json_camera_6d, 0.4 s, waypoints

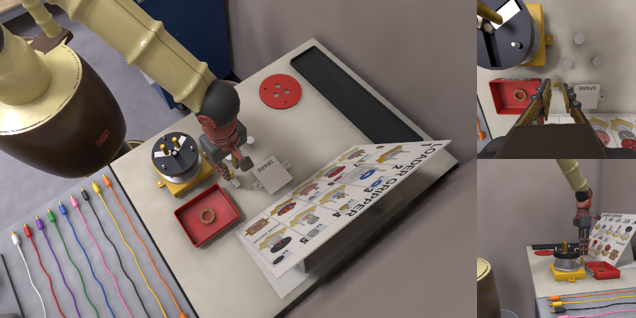R -22 21 762, 6 42 91, 79 -58 22, 25. Base. Camera 784, -5 -41 -91
{"arm": {"position": [-0.022, 0.021, 0.762], "rotation": [-0.612, -0.703, 0.361, 0.788, -0.576, 0.215], "gripper": 0.025}, "base": [0.000, 0.000, 0.000]}

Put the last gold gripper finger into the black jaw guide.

{"arm": {"position": [-0.019, 0.034, 0.789], "rotation": [-0.625, -0.693, 0.359, 0.778, -0.588, 0.221], "gripper": 0.024}, "base": [0.000, 0.000, 0.000]}
